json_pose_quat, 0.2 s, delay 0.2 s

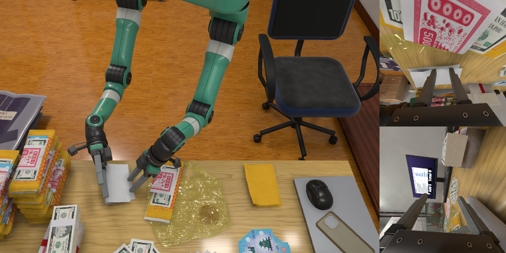R 602 102 91, 70 71 -8, -6 -6 -100, 80. L 516 139 23, 42 -41 -81, 71 71 0, 32. Base. Camera 928 571 998, -57 -31 -76, -50 87 2
{"right": {"position": [0.602, 0.102, 0.091], "rotation": [0.629, -0.680, 0.278, -0.255], "gripper": 0.080}, "left": {"position": [0.516, 0.139, 0.023], "rotation": [0.285, 0.363, 0.879, -0.118], "gripper": 0.032}, "base": [0.000, 0.000, 0.000]}

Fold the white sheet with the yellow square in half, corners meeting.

{"right": {"position": [0.614, 0.098, 0.074], "rotation": [0.620, -0.687, 0.282, -0.253]}, "left": {"position": [0.516, 0.139, 0.013], "rotation": [0.286, 0.362, 0.880, -0.117]}}
